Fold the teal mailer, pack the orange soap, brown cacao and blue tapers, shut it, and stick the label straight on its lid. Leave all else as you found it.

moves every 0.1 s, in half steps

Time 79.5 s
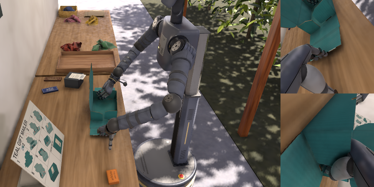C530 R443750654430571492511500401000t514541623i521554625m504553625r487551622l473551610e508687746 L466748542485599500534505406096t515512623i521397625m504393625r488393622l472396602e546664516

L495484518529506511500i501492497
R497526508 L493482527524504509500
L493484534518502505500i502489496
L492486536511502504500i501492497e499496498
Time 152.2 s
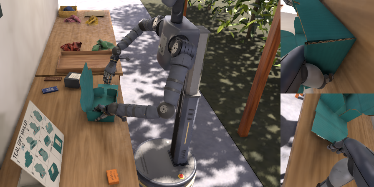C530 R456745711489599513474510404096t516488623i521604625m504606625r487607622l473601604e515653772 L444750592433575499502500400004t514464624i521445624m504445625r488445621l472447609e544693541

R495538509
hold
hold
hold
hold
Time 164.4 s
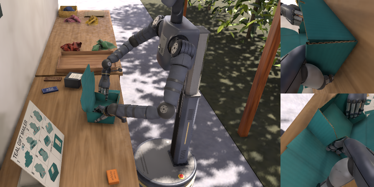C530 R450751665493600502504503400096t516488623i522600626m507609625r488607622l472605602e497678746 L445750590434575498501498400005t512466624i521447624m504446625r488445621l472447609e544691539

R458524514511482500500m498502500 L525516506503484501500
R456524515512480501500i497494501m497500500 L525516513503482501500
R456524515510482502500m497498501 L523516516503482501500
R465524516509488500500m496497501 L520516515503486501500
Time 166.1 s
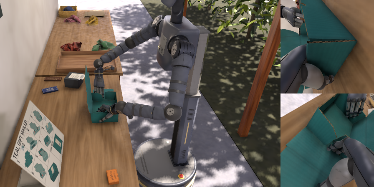C530 R441751667494600501522502403096t515487623i520600626m502609625r488607622l472605602e490678739 L451749591435575489516499401008t512468625i521446625m504446625r488444621l472447609e553694540

Ri499494501m500489502 L502498495502504499500t500503500i500496500m500496500r500495500l501497500
L498500496503502492500t501506500i500494500m500493500r500493500l500493500
Ri499494501m500489502 L497502499502500486500t502512500i500485501m500485500r500488500l499479499
Rm500489502 L500500504502500479500t502518500i500479501m500482500r500484501l500478500
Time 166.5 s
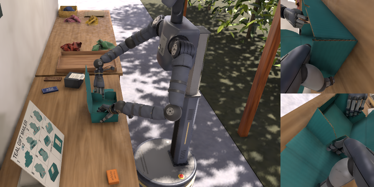C530 R441751666493600501522502403096t515487623i521599626m503608625r488607622l472605602e490678739 L452748590439579490515499401023t513475625i521437625m504436625r488436621l472436610e552693538

Rm500489502 L502500505505500476500t502523499i500475500m500480500r500480501l498473499
Ri498494501m500488502 L502500504504500474500t501525499i500475500m500478501r500477501l499476497
L500502504503500472500m500481501r500483500l500483495
Ri498493501 L499502507503500472500t500509500i500489500m500485500r500485499
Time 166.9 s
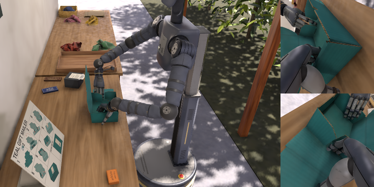C530 R441751666493600501522502403096t516488623i521599626m503607625r488607622l472604602e490678739 L454748591455589492515499401081t515503624i521406626m504409626r488409622l471404607e546691538

R493524514510502502500m501488502 L501502506502498471500m500492499l501497499
L501504506502498471500l500498500
L501506506503500472500
L501506506501500473500
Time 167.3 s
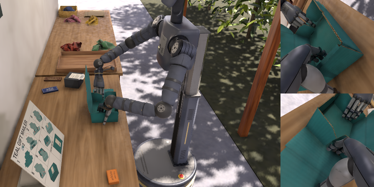C530 R441751666493600501522502403096t516488623i521599626m503607625r488607622l472604602e490678739 L455748592472596494515498401090t515506625i522401626m504401625r488401622l472401605e539690540

R495524513m501487502l499500500 L501504506501500473500
L501504508501498473500
L500506511502500479500
L499508507501500488500
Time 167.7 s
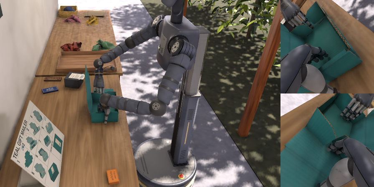C530 R441751666493600501522502403096t516488623i521598626m504607625r488607622l472604602e490678739 L457748594491599495515496401090t515506625i522401626m504401625r488401621l472402606e533690543

L499512503
L497514499
R499518513512506501500 L496516500
R509502511512518501500l500501500 L496516502
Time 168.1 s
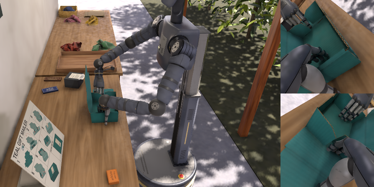C530 R441751666493600502521503402096t516488623i520597626m504607625r488607622l472604602e490678739 L458750594494600495515496401090t515506625i522401626m504401625r488401621l472402606e532690544

R517490519509522500500i499494501 L498516501
R515484533504514500500i501501500m500493501 L499522498
R516484535i502510498m500507499 L501524497
R526492519i502512498m500510499 L501524497i499499500
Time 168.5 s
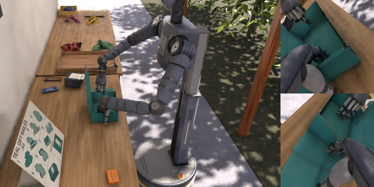C530 R444748671493600505510506401092t516488623i520594627m504595627r488607622l472603603e494675747 L457751595493600497514498401089t515506625i522401626m505401625r488401621l472402606e532690544

R531498497m500509498 Li499499499m499499501
R523502479502500499500i500504499 L500524500
R513504470
R507504473m501502500 Li498499500
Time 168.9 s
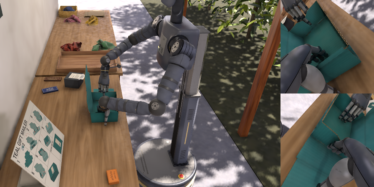C530 R450746670493600506510507401096t515488623i521605624m503605625r488607622l472603603e495675748 L457751595493600498514499401089t515506625i522401625m505402625r488401621l472402606e533690544

R504504480m502501500 Lm498498501
Rm503501500 L501522497
R498502505 Lm498498502
R493494523
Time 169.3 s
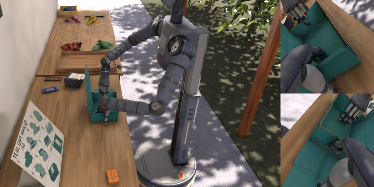C530 R451746667493600507509507401096t515488623i521606624m503607625r488607622l472603603e495675747 L457751595493600499514500401090t515506625i520400625m505402624r488401621l472402606e533690544

R490476531m503500501e498474525 Lm498497502
R488448521m500499500 Li500501500m497497502
R483432501m499499500
R481436478 Li501500500m497496502
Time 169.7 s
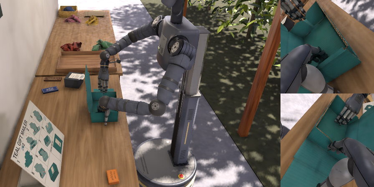C530 R449737671493600506510507401096t515488623i521606624m505607625r488607622l472603603e494670752 L457751595493600498514500401089t515506625i520401625m504402625r488401621l472402606e533691544

R480454456
R480478437 Lm498495502
R480506437
R487536456
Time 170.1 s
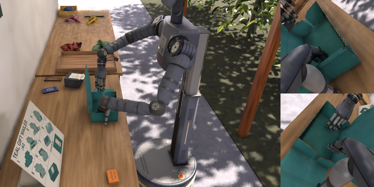C530 R446729661493600506510507401096t515487623i521606624m504606625r488607622l472603603e488671744 L457751595493600499514500401090t515506625i521400625m504402625r488401621l472402606e533691544

R494554481 Lm497495502
R496558500 Lm497495502
R495550513 Lm497494502
R493534523 Lm497494501
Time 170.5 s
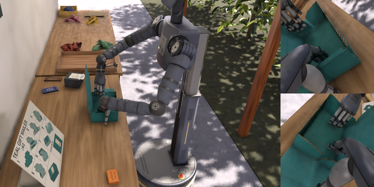C530 R445740658493600507510507401096t515487623i521606624m504606625r488607622l472603603e488675740 L457751595492600499514500401090t515506625i521400625m504402626r488401621l472402606e533691544

R491518528
R493508527 Lm497493501
R494504520
R494504511
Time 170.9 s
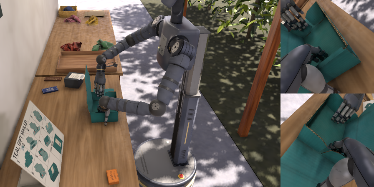C530 R444741663493600506510507401096t515487623i521606624m504606625r488607622l472603603e490675743 L457751595493600499514500401090t515506625i521400625m504401626r488401621l472402606e533691544

R497502499
R498492486 Lm497493500
R497472479
R499446487
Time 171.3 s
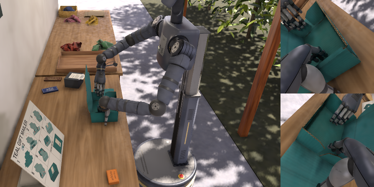C530 R444739662493600506510507401096t515487623i521606624m504606625r488607622l472603603e489674743 L457751595493600499514500401090t515506625i521400625m504401625r488401621l472402606e533691544

R499440498e490468516 Lm497493501
R497466503
hold
hold
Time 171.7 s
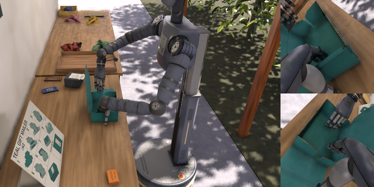C530 R444729661493600507510507401096t515487623i521606624m504606625r488607622l472603603e488670745 L457751595493600499514500401090t515506625i521400625m504401625r488401621l472402606e533690544

hold
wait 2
R498506501
hold
Lm496493501
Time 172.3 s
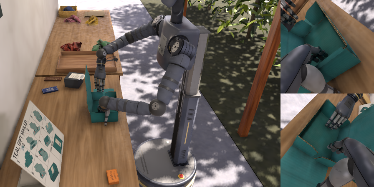C530 R445729661493600506510507401096t515487623i521606624m504606625r488607622l472603603e488670745 L457751595493600499514500401090t515506625i521400625m504401625r488401621l472402606e533690544

hold
hold
R499504538500506500500 L499528498m497492501
R504502577500512500500 L497532499
R509502608500516500500
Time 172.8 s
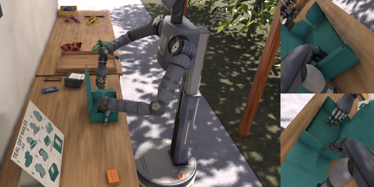C530 R446729672493599507504507400096t515488623i521606624m504606625r488607622l472603603e492668751 L457751595492600500514501401090t515506625i521400625m504401625r488401621l472402606e533690544

R508506621500516500500 Lm496493502
R505522623502516504500 Li500501500
R501538618504516509500 L499532498
R499556610506516513500
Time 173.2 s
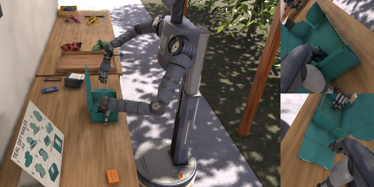C530 R448734699488599510491509401096t515487623i521606624m504606625r488607622l472603603e506659766 L457751595492600500514501401089t515506625i521401625m504402625r488401621l472402606e533691544

R497570596505514515500 Lm496491502
R497576561504508514500
R496568526503502512500 Lm496491501
R496542506 Lm496490501
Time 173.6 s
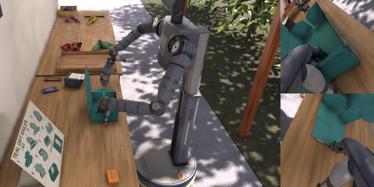C530 R448747710479597513486510402096t515487623i521606624m504606625r488607622l472603603e512658769 L457751595492600500514501401089t515506625i521401625m504402625r488401621l472402606e533691544

R496518500
Lm496490501
hold
R496506500 Lm496490501
R496514495500502500500
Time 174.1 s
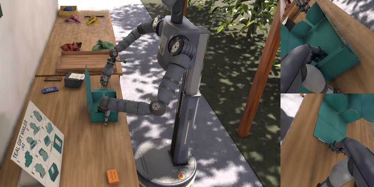C530 R448748710479597513486510402096t515487623i521606624m504606625r488607622l472603603e512659769 L457751595492600500514501401090t515506625i521401625m504401625r488401621l472402606e533691544

R495522489
R496522486
R496516486
R495512489497500499500
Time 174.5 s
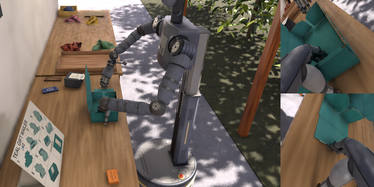C530 R448751708479597513485510402096t515487623i521604625m504606625r488607622l472603603e512662768 L457751595492600500514501401090t515506625i521401625m504401625r488401621l472402606e533691544

R496512491 Lm496489501
R497514493498500505500
R499514492500498509500i502506498e502494505
R498514495501498506500i502508497
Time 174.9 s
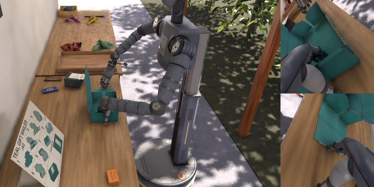C530 R449751707474596510485507401096t515487623i520600626m504606625r488607622l472603603e512661768 L457751595492600500514501401090t515506625i521401625m504401625r488401621l472402606e533691544

R496512495i502510497
R496508495499500498500i503511496
R496506495496498500500i503512496
R496504495493498499500i503513495 Lm496488501
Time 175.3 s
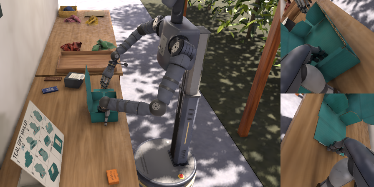C530 R448751707473596508485504401096t516488623i520600626m504606625r488607622l472603603e513661769 L457751595492600500514501401090t515506625i521401625m504401625r488401621l472402606e533691544

R496500495491496500500i503514495
R495498494487494499500i503515494
R495496494481494497500i503516494
R495490489475494494500
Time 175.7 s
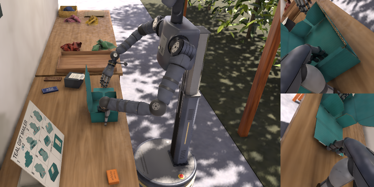C530 R448750707473596501488497401096t516488623i521601625m504606625r488607622l472603603e514661769 L457751595492600500514501401090t515506625i521401625m504401625r488401621l472402606e533691544

R495488485475494494500i503516493 Lm496487501
R495494485482494495500
Ri503516494 L499532498
R498504490497498499500i502513496
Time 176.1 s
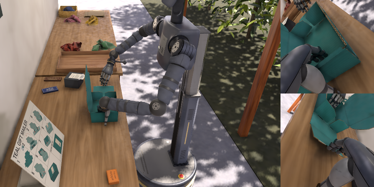C530 R448747706475596487491484402096t516488623i521601624m504606625r488607622l472603603e516664769 L457751595492600500514501401090t515506625i521401625m504401626r488401621l472402606e533691544

R500506489i502511497 Lm496486500
Ri502509498
Ri502507498
Ri502506499
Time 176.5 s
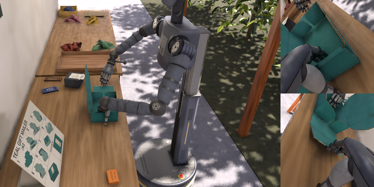C530 R448747705475596486491483402096t516488623i521599625m504606625r488607622l472603603e516664769 L457751595492600500514501401090t515506625i521401625m504401625r488401621l472402606e533691544

Ri502506499
Ri502505499 Lm496486500
R497504493i502505499
R498496486491498495500
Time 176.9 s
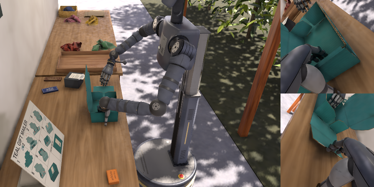C530 R448747705475596486491483402096t516488623i521596626m504606625r488607622l472603603e516664769 L457751595492600500514501401090t515506625i521401625m504401625r488401621l472402606e533691544

R498486477483496492500i502506499
R499486470483496492500i502507499
R501488464488496492500
R503490459494496492500
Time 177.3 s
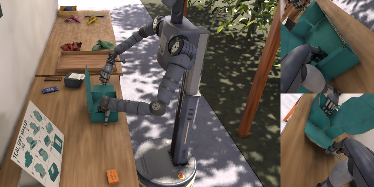C530 R448743701479595476491474404095t516488623i520588627m504606625r488607622l472603603e516665768 L457751595492600500514501401090t515506625i521401625m504400625r488401621l472402606e533691544

R504492454500498491500i503514498
R505498452504500494500i503515497 Lm497488499
R502498455507500497500i502513497e479490496
R505502447512500497500m500494502e471488493 Lm498490500
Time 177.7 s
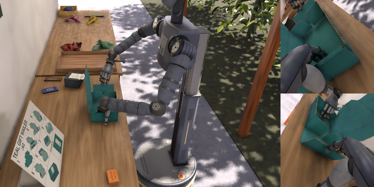C530 R449740692483596477491475404096t515488623i521593627m505612624r487608621l472603603e513665767 L457751594492600500514501401092t515506625i521400625m503397625r488401621l472402606e533691544

R506504440518502496500i501512497m499492502 Lm499492501
R507512438522504495500i501512497m499489503 Lm500498501
R506522440524504494500i501512497m499486503r500496501 Li500500501m502509501
R503534448520502495500m498484503 Lm503508501
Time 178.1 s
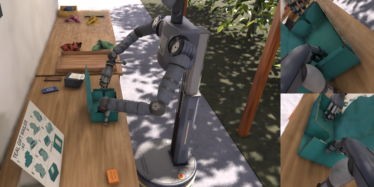C530 R451740679484598490489489401096t515488623i520592626m505616623r487608621l472603603e505664763 L457751595493600500514501401095t515506625i521401625m502390625r488401621l472402606e533691544

R501534462512502497500m498482503 Lm503510501
R497492497497502499500m499485502r501500500 Lm502511500
R493444523483498501500i500502500m500501500r500501500 Lm502512500
R493450529470494502500i500500501m501507499 Lm501511499
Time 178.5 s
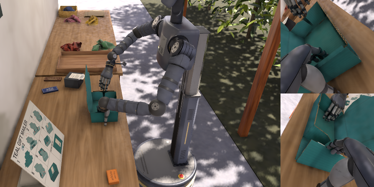C530 R452739676485598491488490401096t515488623i522604624m503598626r488606622l472603603e504663763 L457751595493600501514502401091t515506625i522402626m504397625r488401621l472402606e533691544

R493478519460494505500i499499501m501508499e549516517 Li499498499m501508500
R475498509453494499500i499500500e550562489
R458512499449492490500
R463520490452494491500 Lm500501501
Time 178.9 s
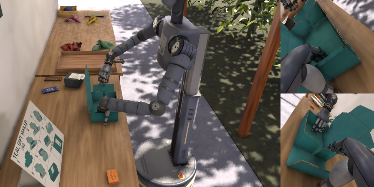C530 R448733678487589457493456410096t516488623i521603625m504606625r487607622l472603603e512674761 L457751595493600500514501401088t515506625i521401626m505405624r488401621l472402606e533691544

R483526486459496497500i500503499
R498524490474498501500 Li499498499m499499501
hold
R497508499 Lm499498502
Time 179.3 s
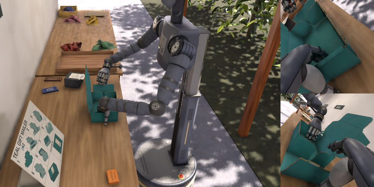C530 R446736675489579439495439421096t516488623i521605624m504606625r487607622l472603603e514683754 L457751595493600500514501401088t515506625i521401625m505405624r488401621l472402606e533691544

R496508500 Li499498500m499497502
Li499497500m499496502
R498514490491500500500 L501532497m498495502
R501530478480498500500 Lm498494502
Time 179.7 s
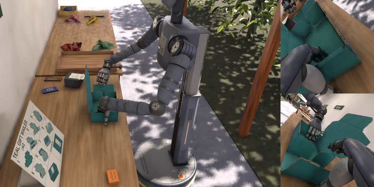C530 R447737675489577438495437423096t516488623i521606624m504606625r487607622l472603603e515684752 L457751595492600500514501401089t515506625i520399625m505405624r488401621l472402606e533691544

R503536468480498500500 L501534497m498493502
R501528464485500500500 Lm498492502
R500520467492500501500 Li500501500m497490502
R500514471
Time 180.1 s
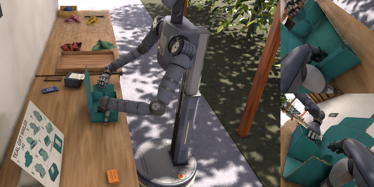C530 R448741667488569429496428431096t515488623i521606624m504606625r487607622l472603603e515692744 L457751595492600500514501401089t515506625i520399625m505405624r488401621l472402606e533691544

R498510477 Lm497489503
R499510478 Li501502501m497488503
R500504480t501504502 Lm497487503
R499494483495498498500t502507503e499498503 L500534496m497485502
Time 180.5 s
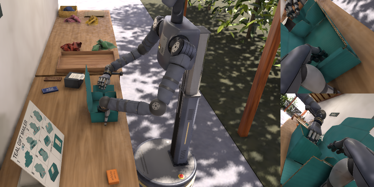C530 R449741664488570430496429429096t513481620i521606624m504606625r487607622l472603603e515692744 L457751595492600500514501401088t515506625i521400625m504406625r488401621l472402606e533691544

R497482484493496499500t503510504e496494506 Li501501500m497484501
R499472483493494499500t504512505e493492508 Li501502500m497483501
R499476483495494498500t504514505e494494505
Rt505516506e497498499 Li500501500m496483501
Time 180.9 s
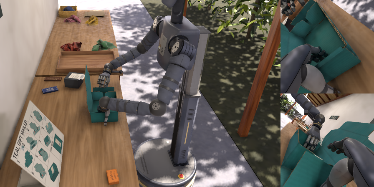C530 R449735662490569428498428431096t513480620i521606624m504606625r487607622l472603603e514690746 L457751595492600500514501401088t515506625i522401625m505405625r488401621l472402606e533691544

Rt505517506 Lm496482500
Rt505518506 Lm496482500
Rt505519506 Li500499500m496482500
Rt505520506 Li499499500m496481500
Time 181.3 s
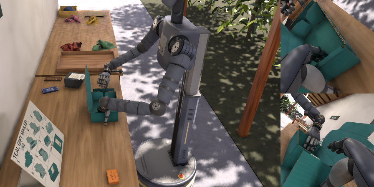C530 R449735662491569428499428431096t514482621i521606624m504606625r487607622l472603603e514690746 L457751595492600500514501401088t515506625i522401625m504404625r488401621l472402606e533691544

Rt506520506 Lm496481499
Rt506520506 Lm496480499
Rt506520505
R498500486495498498500t505520505
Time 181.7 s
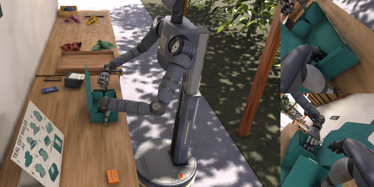C530 R449735662491569428499428431096t517494625i521606624m504606625r487607622l472603603e514690746 L457751594492600500514501401090t515506625i521400625m504402625r488401621l472402606e533691544

R498492490495496498500 Li500501500m496481499
R498484490496496500500t501504501 Lm496483499
R497482488496496500500t500499500
R498484486497496499500t501495499
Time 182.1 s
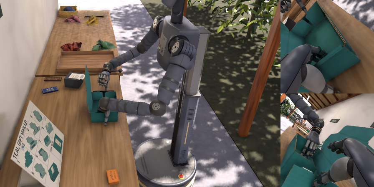C530 R450731659493567426501426433089t519502626i521606624m504606625r487607622l472603603e513690745 L457751595492600500514501401096t515506625i521401625m500386624r488401621l472402606e533691544

R500484480499494498500t501493498 Lm502507501
R499488483t500492497 Lm504515502
Rt500492497
R495504498t499493498 Lm502509501
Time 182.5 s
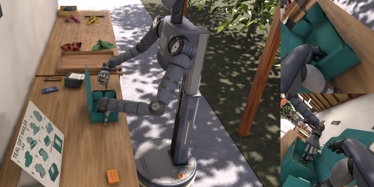C530 R451728656495567426502426433096t519492623i521606624m504606625r487607622l472603603e512689745 L457751595493600501514502401093t515506625i521401625m503394625r488401621l472402606e533691544

Rt499495499 Lm501508501
Lm501509500
Rt498499500 Lm501509500
Rt496499500
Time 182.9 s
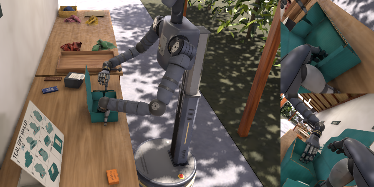C530 R450728656495567426502426433096t518487622i521606624m504606625r487607622l472603603e512689745 L457751595493600501514502401090t515506625i521402625m504400625r488401621l472402606e533691544

Lm501505501
Rt497501500 Li499499500
hold
Li499498500
